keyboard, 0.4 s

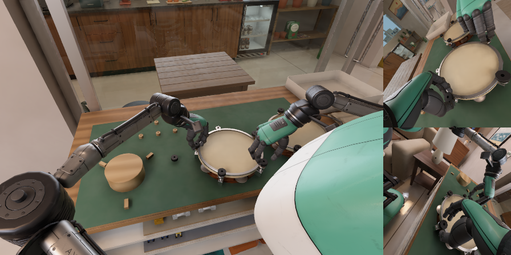R 222 470 417, 2 100 -2, -99 1 -12, 31, tips 15 24 124, 24 70 125, 6 70 125, -10 40 64, -21 39 58. L 12 485 498, -2 100 -2, -73 -2 -69, 16, tips 17 -31 124, 24 -61 125, 6 -63 125, -10 -40 60, -21 -40 54. Base. Camera 569, -1 64 77, 100 1 0

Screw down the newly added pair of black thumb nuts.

R> d1 w2 q42 j1 ring 0 0 1 little 0 0 2 L> a1 w1 e47 l1 x15 thumb -1 -1 0 ring 0 -1 -3 little 0 -1 -2
